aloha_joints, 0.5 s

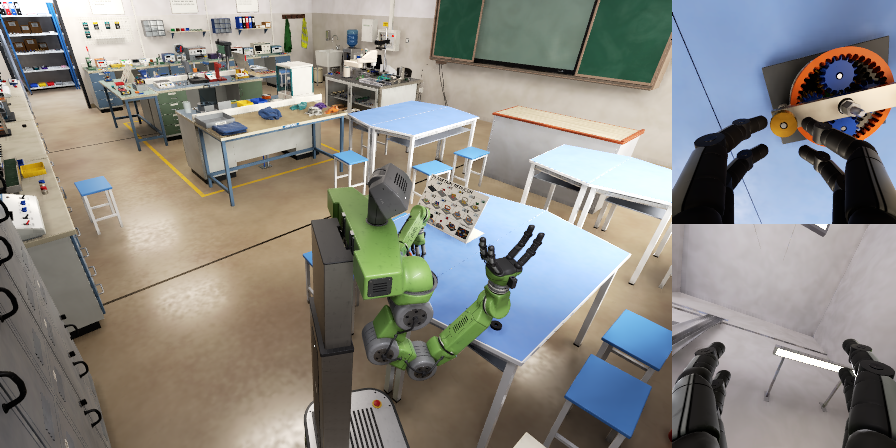R joints 5 -28 68 104 -4 47 -9, 325 -238 693, -8 -8 99, -99 -8 -9, 126, tips 18 -74 147, 18 74 147, -18 74 147, -18 -74 147. L joints 43 6 53 56 115 153 -4, 426 518 89, 0 0 -100, -23 97 0, 37, tips 18 27 146, 18 -27 147, -18 -26 147, -18 26 146. Torso joints 643. Base. Camera -294 -953 1233, 17 84 -51, 98 -20 0
[0.747, 0.101, 0.918, 0.985, 2.011, 2.677, -0.075, 0.30, 0.018, 0.027, 0.146, 0.018, -0.027, 0.147, -0.018, -0.026, 0.147, -0.018, 0.026, 0.146, 0.079, -0.481, 1.190, 1.814, -0.073, 0.819, -0.163, 1.00, 0.018, -0.074, 0.147, 0.018, 0.074, 0.147, -0.018, 0.074, 0.147, -0.018, -0.074, 0.147, 0.643, 0.000, 0.000, 0.000]

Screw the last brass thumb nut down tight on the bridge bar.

[0.788, 0.188, 0.711, 1.163, 1.826, 2.884, 0.800, 0.30, 0.018, 0.027, 0.146, 0.018, -0.027, 0.147, -0.018, -0.026, 0.147, -0.018, 0.025, 0.146, 0.079, -0.481, 1.190, 1.814, -0.072, 0.819, -0.164, 1.00, 0.018, -0.074, 0.147, 0.018, 0.074, 0.147, -0.018, 0.074, 0.147, -0.018, -0.074, 0.147, 0.643, 0.000, 0.000, 0.000]
